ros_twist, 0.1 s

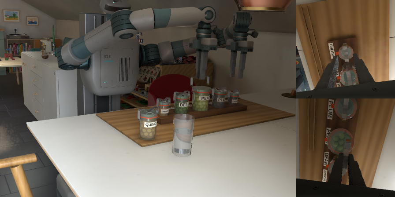R 573 192 939, 0 -1 -100, 100 1 0, 13. L 550 433 926, 0 -1 -100, 100 2 0, 40. Base. Camera 1633 -708 1171, -83 50 -24, 51 86 3

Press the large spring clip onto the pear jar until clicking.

right_twist: {linear: {x: -0.044, y: 0.067, z: -0.033}, angular: {x: 0.00, y: 0.00, z: 0.00}}
right_gripper: {position: 0.000}
left_twist: {linear: {x: 0.000, y: 0.000, z: 0.000}, angular: {x: 0.00, y: 0.00, z: 0.00}}
left_gripper: {position: 0.040}
cmd_vel: {linear: {x: 0.000, y: 0.000}, angular: {z: 0.00}}
